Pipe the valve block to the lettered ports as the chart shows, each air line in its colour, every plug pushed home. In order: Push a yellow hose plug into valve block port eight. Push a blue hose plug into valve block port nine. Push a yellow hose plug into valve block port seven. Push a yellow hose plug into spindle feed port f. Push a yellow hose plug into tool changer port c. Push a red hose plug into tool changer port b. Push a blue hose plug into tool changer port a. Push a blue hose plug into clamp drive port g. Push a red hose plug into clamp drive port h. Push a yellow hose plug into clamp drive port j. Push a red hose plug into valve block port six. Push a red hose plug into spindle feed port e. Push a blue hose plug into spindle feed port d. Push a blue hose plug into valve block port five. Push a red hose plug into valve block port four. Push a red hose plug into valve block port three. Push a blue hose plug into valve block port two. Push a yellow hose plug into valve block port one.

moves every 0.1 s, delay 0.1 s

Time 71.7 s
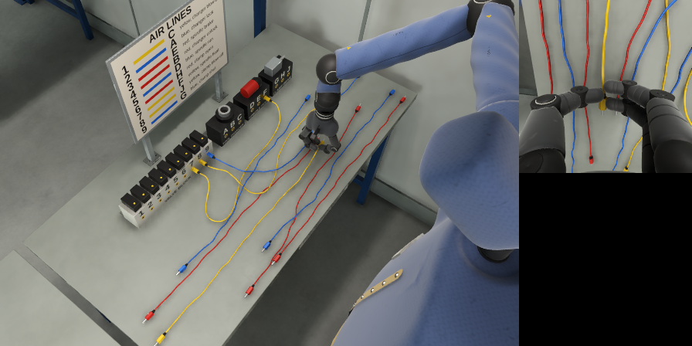C556 R551830500500600501414500550000t500486658i515506659m485511660e646692502

R472481504501475499500i500497499m500496498
R468485506501472499500t500505498
R468490507501472499500
R466492508502472500500m500495498
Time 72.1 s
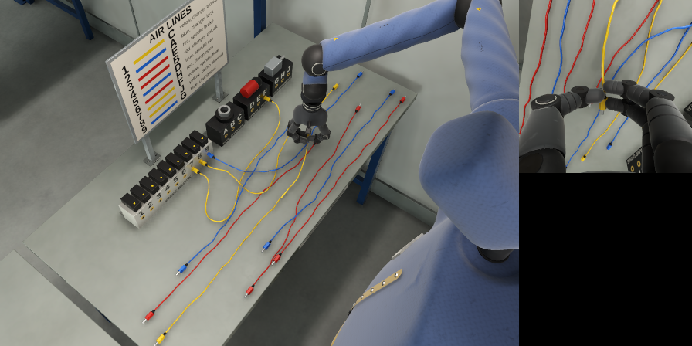C556 R538821503501600502400500510000t500487658i515506660m485511660e632687504

R466495509502472500500e470496503
R465496510502472501500e468495503
R465498510502472501500i500496498
R467501510502472500500
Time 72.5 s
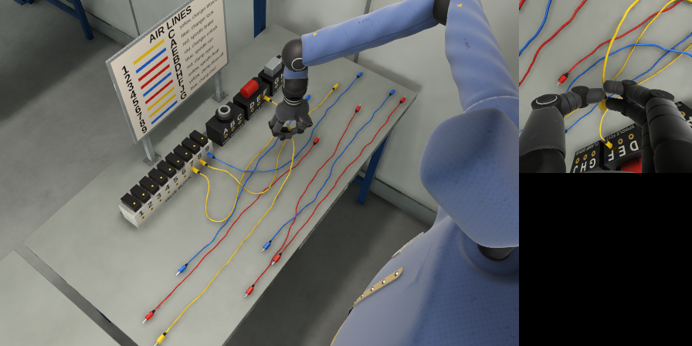C556 R523820507499600504405500468000t500487658i515506660m485511660e618686506

R467500511502472501500
R468505511501472501500
R469508512501472501500e469500498
R469511513502475502500e468502498
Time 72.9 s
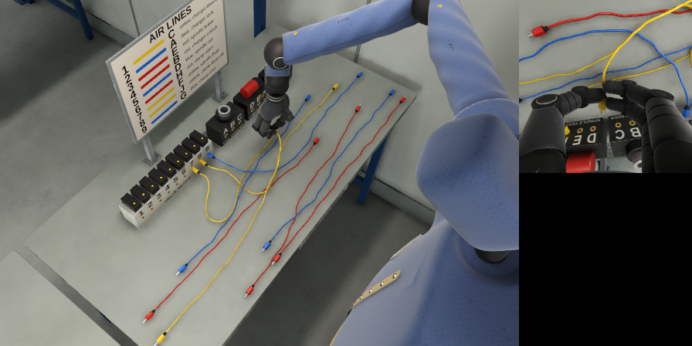C556 R508823513497600504428500431000t500487658i515505660m485511660e604685505

R470514515502481502500e468506497
R477517513501489501500
R482514512501495501500
R489512507
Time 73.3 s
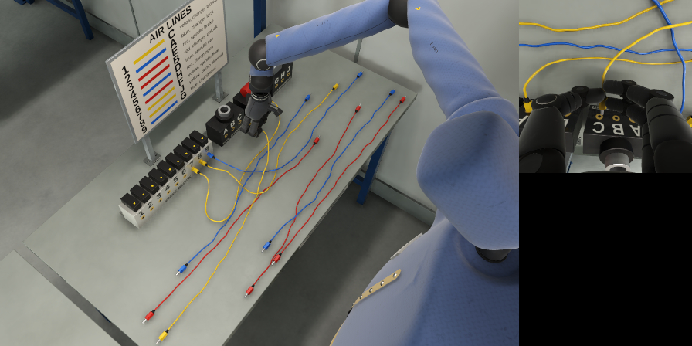C556 R496829520495600503447500415000t500487658i515505660m485511660e593688504

R493507504
R497503502
hold
hold
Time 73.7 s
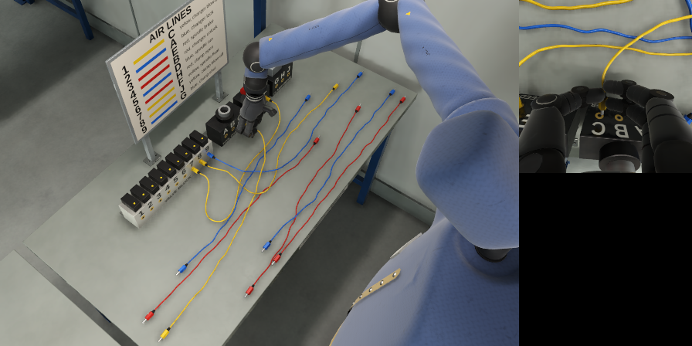C556 R494833522494600504447500415000t500487658i515505660m485511660e590690503

R500498498
hold
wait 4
R499499500500502500500
R498500501500504501500
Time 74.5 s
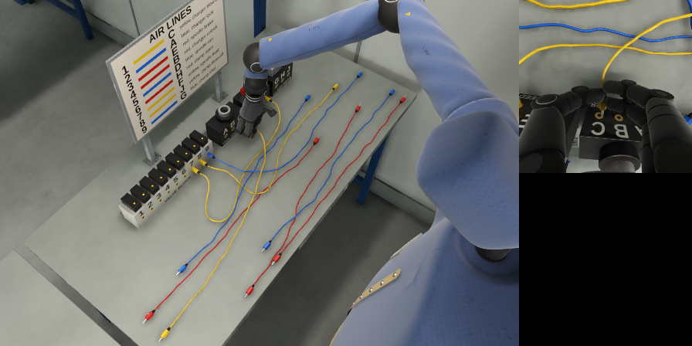C556 R494833522494600504447500415000t500487659i515505660m485511660e590690503

R498500500500505501500
R498499500501504501500
R497500501501503500500
R497501501500501500500
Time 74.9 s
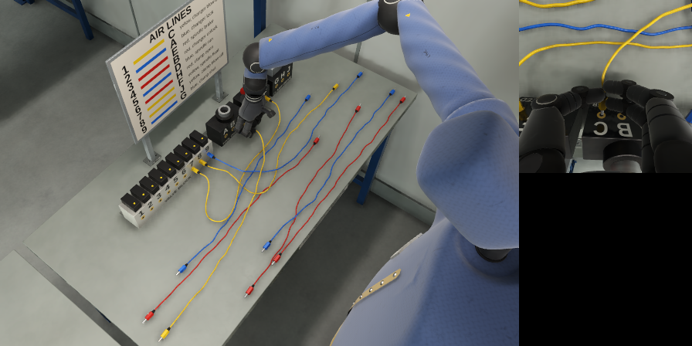C556 R492834523493600505441500419000t500487659i515505660m485511660e590691503

R497501501
R497501501
R497499501
R497498502
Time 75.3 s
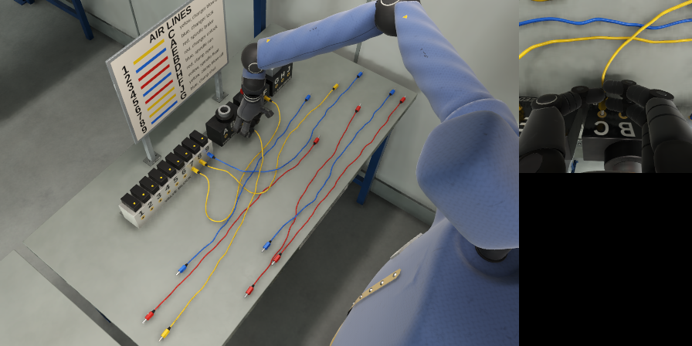C556 R491835524494600504441500419000t500487659i515505660m485511660e588692503

R498498501
hold
hold
R495497502t500507496i500495497m500493496
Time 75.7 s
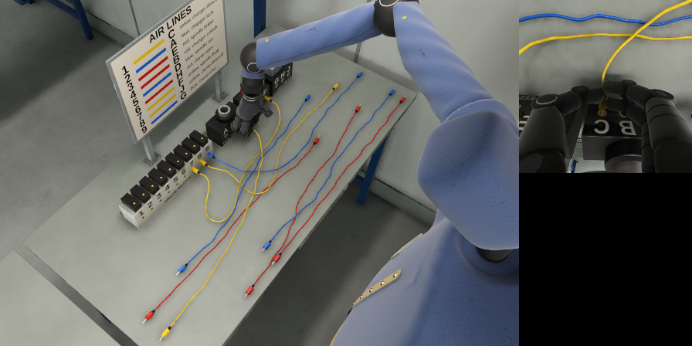C556 R491835524493600504441500419000t500487659i515505660m485511660e588692503

R492497505t500509494i500493496m500491495
R490497506
R490497506
R489496507
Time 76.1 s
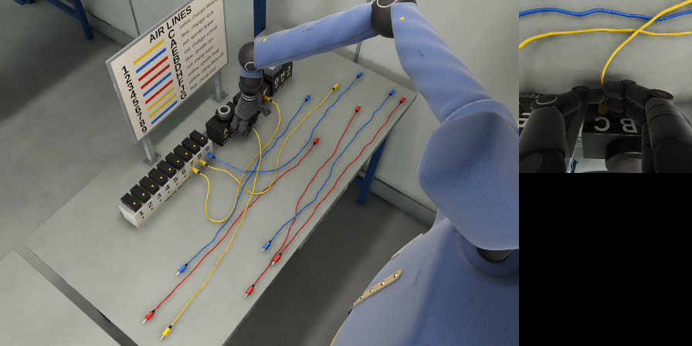C556 R489835526494600504441500419000t500488658i515505659m485511660e585693502

R491497506t500509495
hold
R492497505
R495497502
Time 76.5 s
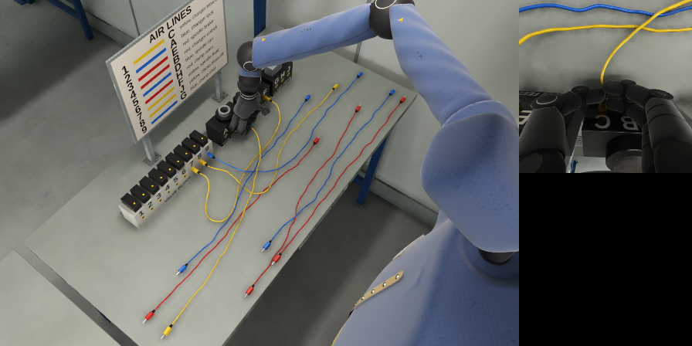C556 R488835526494600504441500419000t500488658i515505659m485511660e584693502

R499497499
R501497498e501496500
R501497497e499498500
R501497497
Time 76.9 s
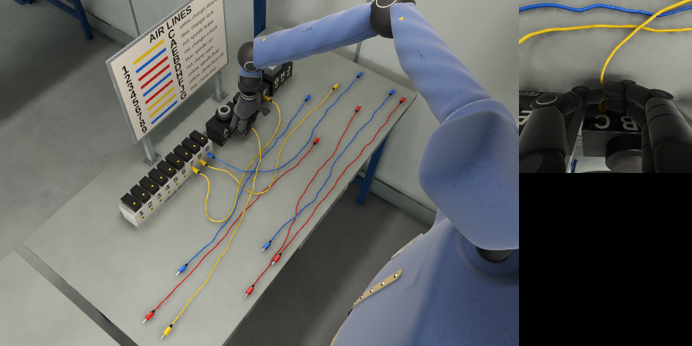C556 R488835526493600505441500419000t500488658i515505659m485511661e585692502

hold
Rt500509495
hold
Rm500491495
Rt500504497i500499498m500496497
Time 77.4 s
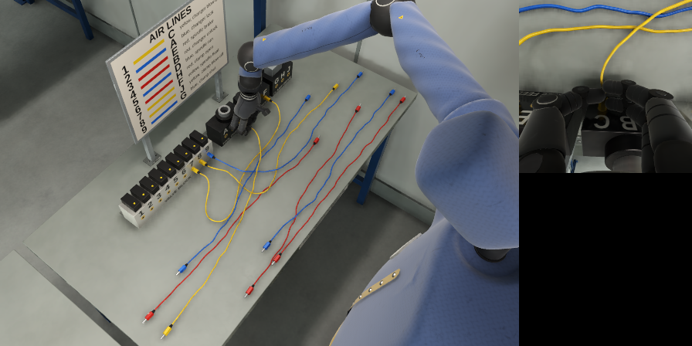C556 R489835526493600504441500419000t500488658i515505659m485511661e586692502

Rt500495499i500509500m500505498
Rt500489501i500516501m500511499
Rt500488501i500516501m500511500
R500498498t500492501
Rt500497500i500504500
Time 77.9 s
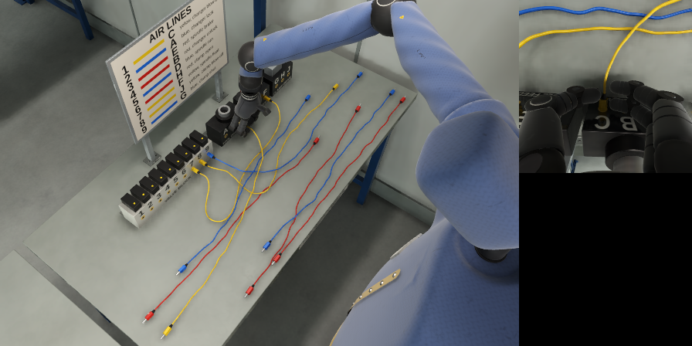C556 R489834526493600505441500419020t500478659i515520660m485521660e586692502

Rm500501500
hold
hold
R502497498
R504493496
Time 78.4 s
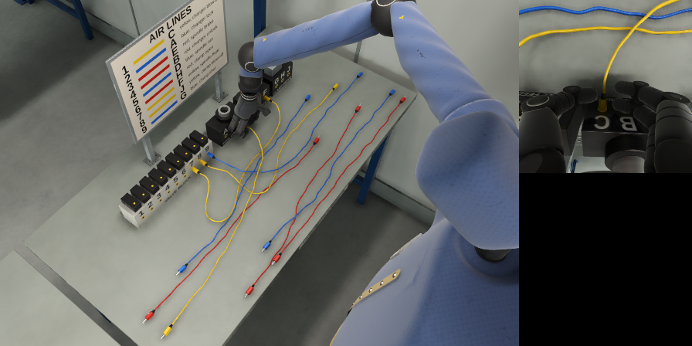C556 R489834526493600504441500419024t500476659i515522660m485522660e586692502

R507488493
R514482489500502500500
R520477486500506500500
R524477485499513499500
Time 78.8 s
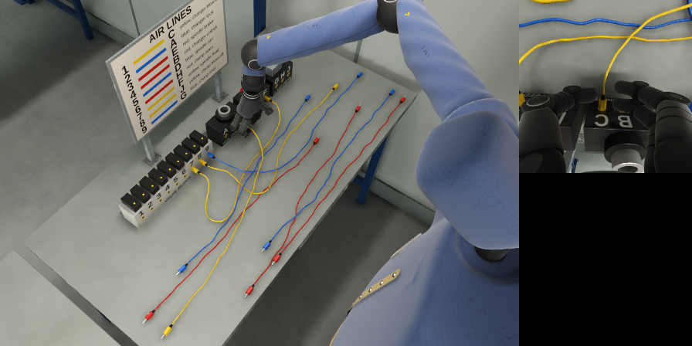C556 R493829523493600505439500421024t500476659i515522660m485522660e595688504

R527480486499520499500e523493503
R530485487498525499500
R533488489498527498500
R535492489498528498500
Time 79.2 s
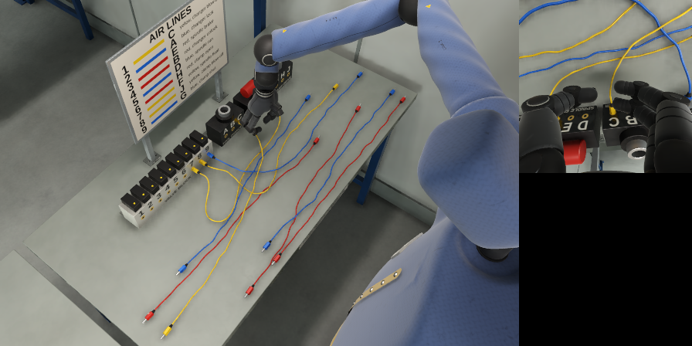C556 R506821517496600506417499444024t500476659i515522660m485522660e607686505

R535493491498529499500
R536495492498529499500e529504500
R535496493498528499500e529503499
R536498493497528499500e529503499
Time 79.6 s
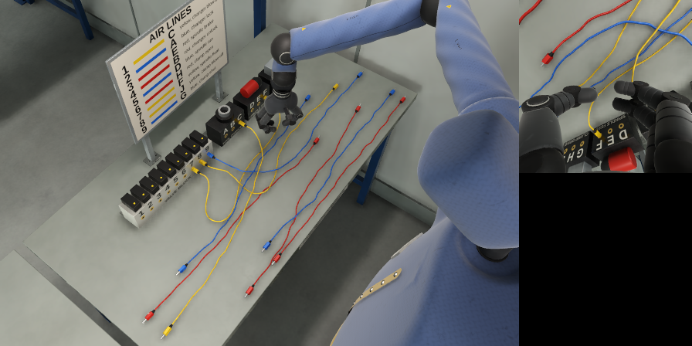C556 R521819514499600505401500484024t500476659i515522660m485522660e621687505

R536500493497529500500e531504497
R536501493498529500500
R535501494498528500500
R535508494498524500500
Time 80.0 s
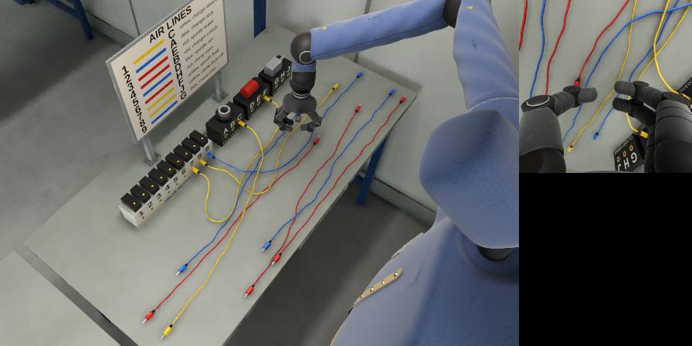C556 R535819512500600502403499523024t500476659i515522660m485522660e633688504

R531509495499520500500
R523513495499513500500
R515516496499507500500
R507514498
